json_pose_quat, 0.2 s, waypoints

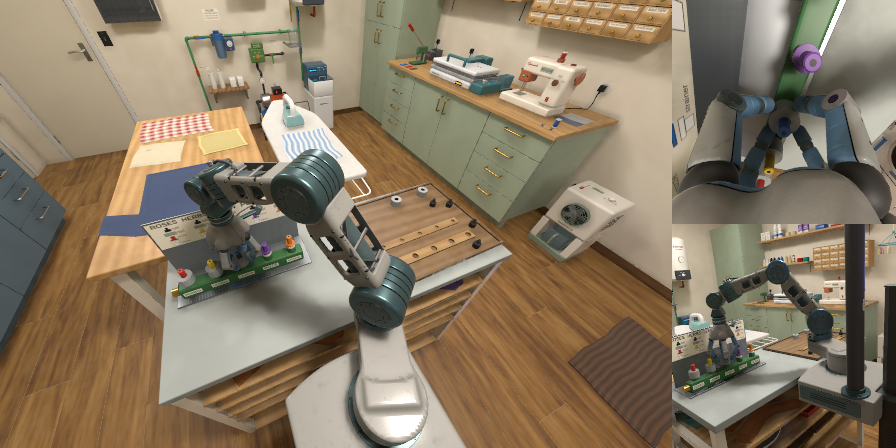R 541 224 100, -1 0 -100, -89 45 0, 42, tips 0 -30 157, 31 0 158, 0 31 157, -31 0 158. Base. Head -23 46. Camera 14 132 704, 64 -27 -72, -39 -92 0
{"arm": {"position": [0.541, 0.224, 0.100], "rotation": [0.002, 0.525, -0.851, -0.002], "gripper": 0.042, "thumb": [0.000, -0.030, 0.157], "index": [0.031, 0.000, 0.158], "middle": [0.000, 0.031, 0.157], "ring": [-0.031, 0.000, 0.158]}, "base": [0.000, 0.000, 0.000], "head": [-0.401, 0.799]}

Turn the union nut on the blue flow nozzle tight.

{"arm": {"rotation": [0.002, 0.677, -0.736, -0.001], "gripper": 0.024, "thumb": [0.000, -0.025, 0.157], "index": [0.026, 0.000, 0.158], "middle": [0.000, 0.026, 0.157], "ring": [-0.026, 0.000, 0.158]}}
